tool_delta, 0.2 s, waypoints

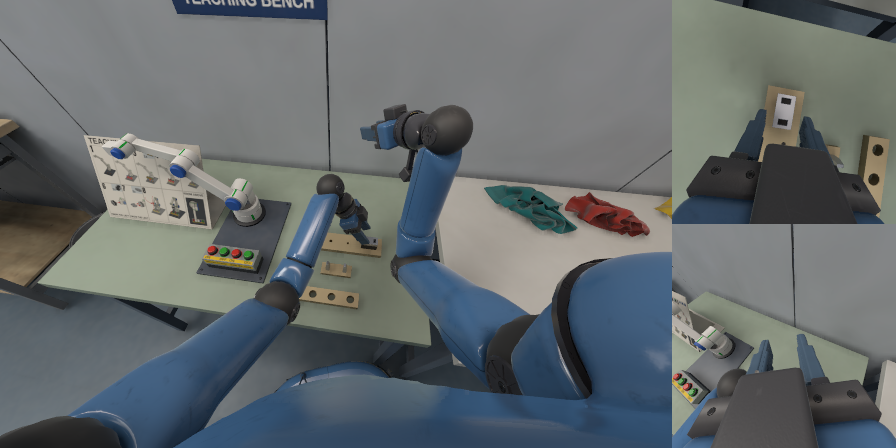R 90 319 526, -39 47 79, 88 -6 47, 36. L 96 644 446, 50 87 -7, -15 0 -99, 48. Base. Camera 1507, 0 80 60, 100 0 0

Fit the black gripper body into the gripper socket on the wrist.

R500500500 L500500508 B500500500
